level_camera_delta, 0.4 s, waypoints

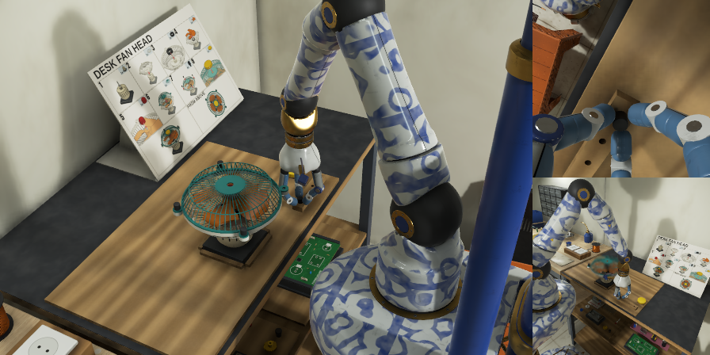R 39 924 1120, 0 100 -1, -89 0 46, 15, tips 0 -15 147, 13 8 147, -14 8 146. Base. Camera 960, -2 61 79, 100 4 0

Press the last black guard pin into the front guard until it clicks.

R500501500500500500485t500505498i493496498m506496498 B500500500
